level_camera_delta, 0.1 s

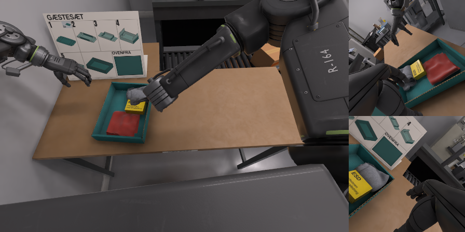R -50 455 338, 0 100 8, -4 -8 100, 81, tips 13 -9 104, 18 86 105, 3 88 106, -11 89 102, -23 85 87. L -366 417 378, 0 100 0, -99 0 -11, 60, tips 13 -3 104, 18 -76 105, 3 -76 105, -11 -75 103, -23 -74 92. Base. Head -7 60. Camera 1395, 0 87 50, 100 0 0

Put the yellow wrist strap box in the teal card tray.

R568495494499495499500t500500500i500502500m500500500r500500500l500501500 L500500500500500500499t500500500i500500500m500500500r500500500l499497499 B500500500
